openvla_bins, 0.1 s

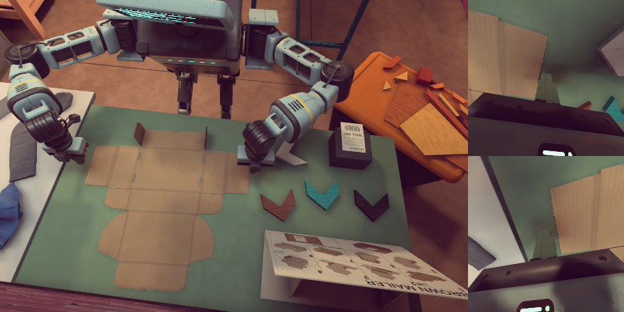R -519 14 957, -3 45 89, 100 6 0, 0. L 64 44 954, -2 46 89, 100 6 -1, 0. Base. Camera 899, 2 -46 -89

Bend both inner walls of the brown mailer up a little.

129 131 132 128 128 128 0 129 132 131 128 128 128 0 128 128 128
